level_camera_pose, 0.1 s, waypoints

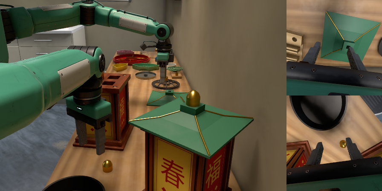R -130 342 552, 0 100 1, -78 -1 63, 56. L 90 347 1124, 0 100 -1, 17 1 99, 66. Base. Camera 472, 0 36 93, 100 0 0
R468586388500600501422499563056 L522587531500600499517501599066 B500500500

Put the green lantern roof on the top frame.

L529595541500600500517500599066
